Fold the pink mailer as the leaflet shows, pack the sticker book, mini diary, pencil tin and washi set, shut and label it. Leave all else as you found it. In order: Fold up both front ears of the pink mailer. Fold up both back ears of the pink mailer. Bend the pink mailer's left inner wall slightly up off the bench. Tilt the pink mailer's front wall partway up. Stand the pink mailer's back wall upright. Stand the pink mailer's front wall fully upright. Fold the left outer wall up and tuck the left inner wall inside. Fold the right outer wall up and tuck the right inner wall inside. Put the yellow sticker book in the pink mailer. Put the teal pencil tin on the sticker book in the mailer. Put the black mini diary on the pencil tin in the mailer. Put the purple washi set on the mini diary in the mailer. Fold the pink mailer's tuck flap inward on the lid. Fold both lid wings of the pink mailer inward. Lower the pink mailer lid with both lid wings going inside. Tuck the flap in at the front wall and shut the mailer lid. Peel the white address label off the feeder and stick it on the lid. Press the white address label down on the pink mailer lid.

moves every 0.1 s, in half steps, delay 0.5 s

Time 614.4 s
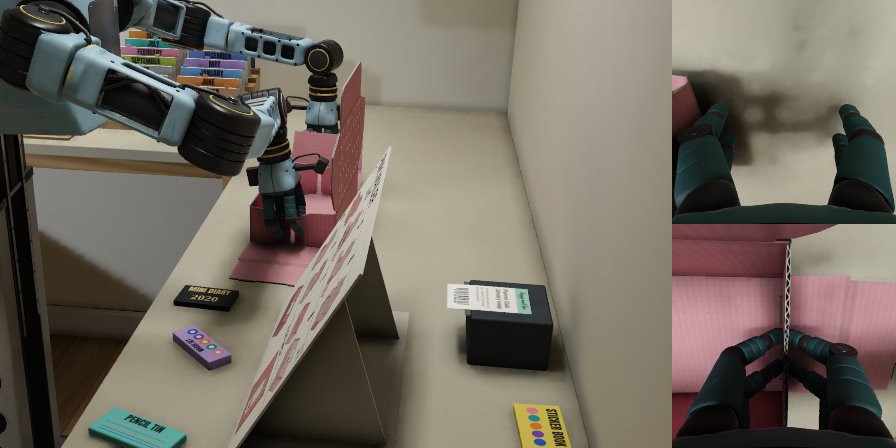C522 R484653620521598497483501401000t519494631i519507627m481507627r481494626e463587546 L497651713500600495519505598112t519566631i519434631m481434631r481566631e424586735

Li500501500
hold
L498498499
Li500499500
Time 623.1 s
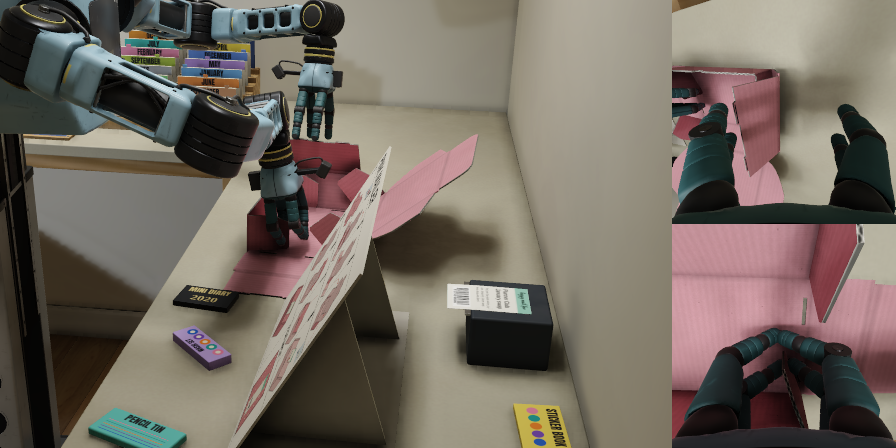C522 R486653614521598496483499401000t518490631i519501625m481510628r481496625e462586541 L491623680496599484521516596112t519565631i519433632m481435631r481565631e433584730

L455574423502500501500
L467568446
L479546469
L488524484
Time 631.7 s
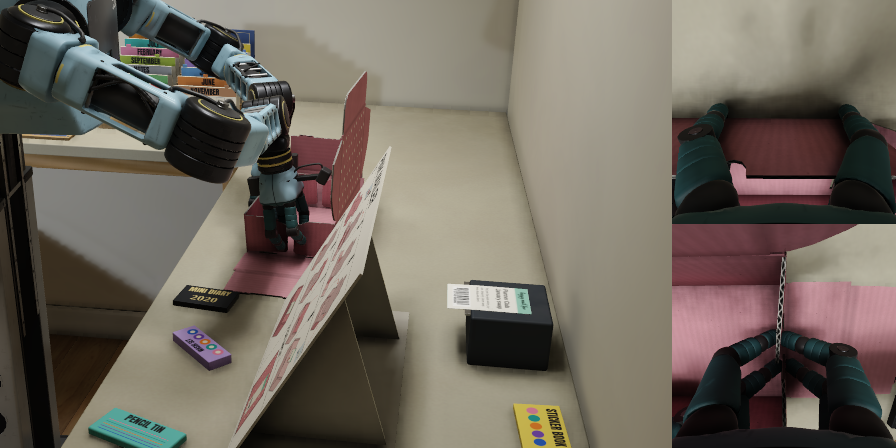C522 R486653608521598496479501402000t517489630i519503622m481507627r481493627e460586537 L475657648502600500521500598112t519565631i519433631m481434631r481567631e442595717

L498470499t500487500m500513500r500487500
L498436499t500488500
L498402499t500489500i500509499m500511500r500491499
R496504498 L502378510t500488495i500510499m500511498r500490499
R496508498 L510368526t500488492i500511497m500512494r500489497
R498510499500500500500 L525376557t500491490i500511491m500512488r500489491
R497512501 L538394587499500502500t500494491i500508491m500507491r500492491
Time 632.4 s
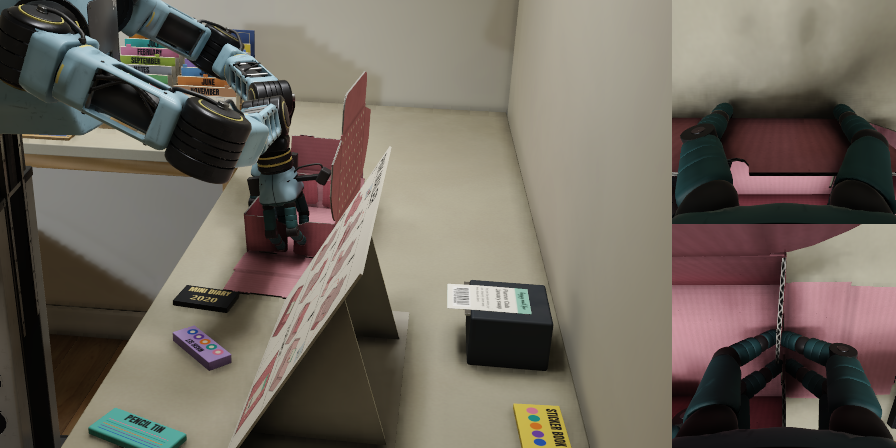C522 R486653609520598496480501402000t517489630i519503622m481507627r481493627e460586537 L475655648501600501521499598095t519555631i519444632m481444632r481556632e443594717

R498512499 L552416610495500502500i500506491m500505492r500494491
L559436624488500503500t500497499i500506500m500506500r500494500
L564462633478500506500t500489497i500518497m500518495r500482497
L565486636466500507500t500501500i500501497m500500499r500499497
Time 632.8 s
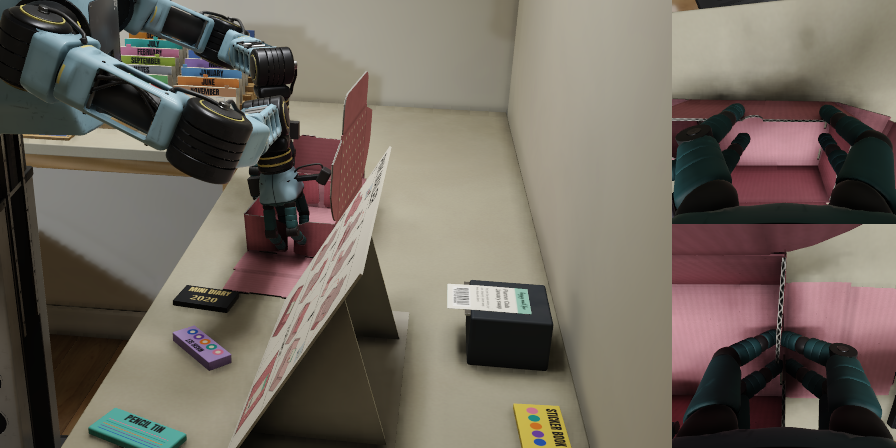C522 R486653608520598496479501402000t517489630i519503622m481507627r481493627e460586537 L476639649501600502521498598073t519542628i519453631m481455630r481547631e444590718

L561518629457500509500e440480543
L554544615448500508500t500506501
L537566584448498508500
L521576546451498507500
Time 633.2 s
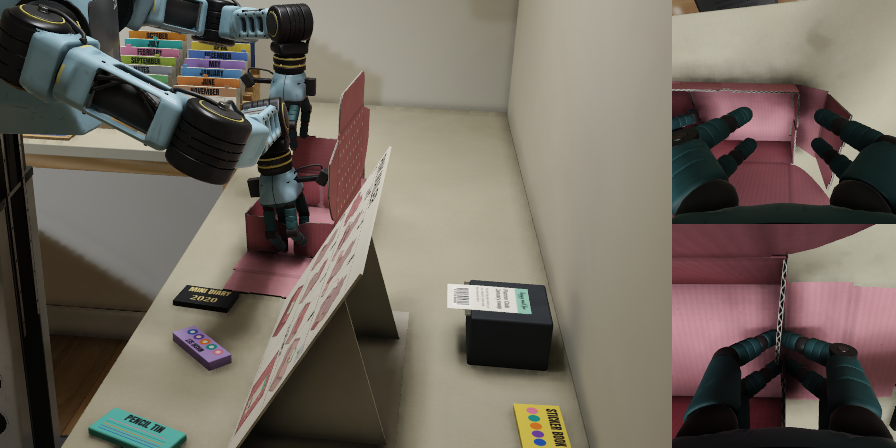C522 R486654609521598497480501402000t517489630i519503622m481507627r481493627e460586537 L483624665500600499521501598058t519536619i519462622m481463620r481538622e440581727

L504566502456498507500
L494548464457500508500
L487532440462500507500
L483522425466500507500
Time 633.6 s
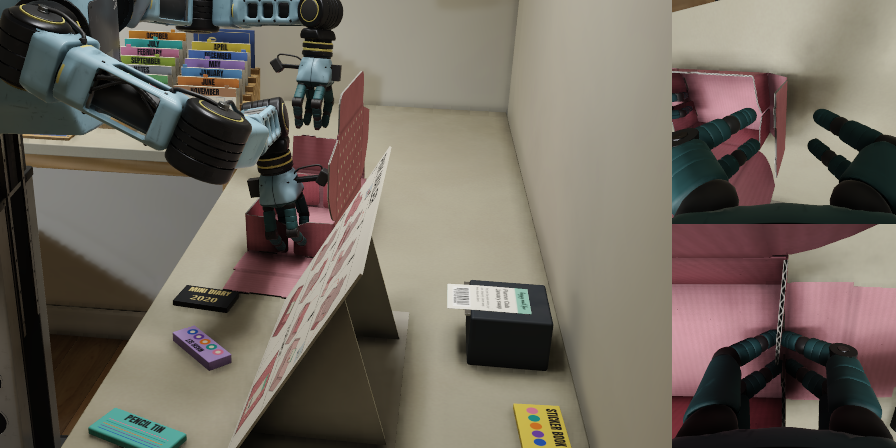C522 R486654609521598497480501402000t517490630i519503622m481507627r481493627e460586536 L494626687493596473520528594056t519536619i519464619m481464619r481536619e429578735

L482516418474500504500
L481514419481500503500
L483514425
L486518433
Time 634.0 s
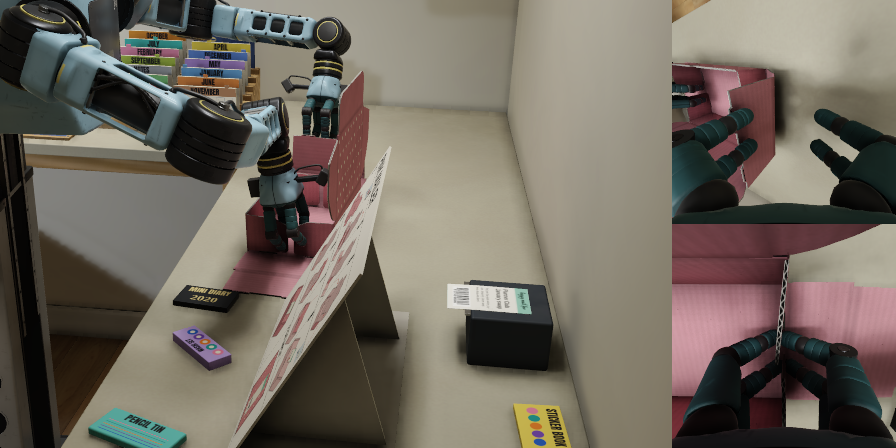C522 R486654609521598497480501402000t517490630i519503623m481507627r481493627e460586536 L495636688489585449518552583057t519536619i519463619m481463619r481537619e428583734

L487518440
L489518445504500500500
L490518454514498497500m500500499e512502492
L490518463524498495500
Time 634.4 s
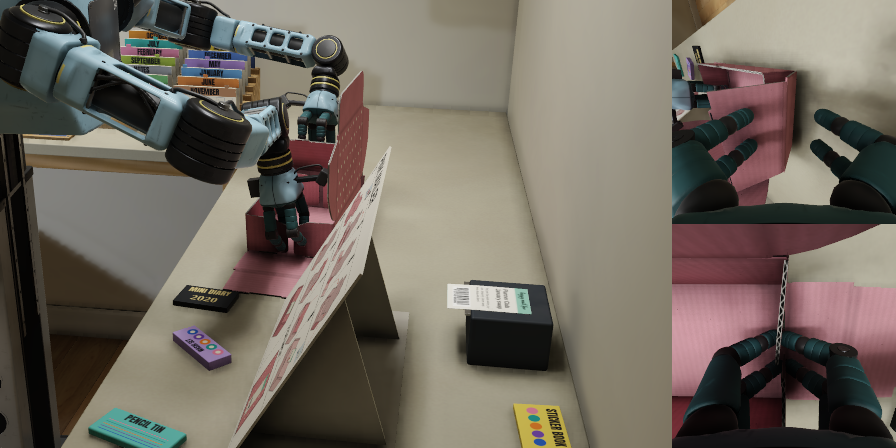C522 R486654609521598497480501402000t517490630i519503623m481507627r481493627e460586537 L493639675487577437516564575057t519536619i519463619m481463619r481537619e428587732

L493512475
L496506485512500497500
hold
hold
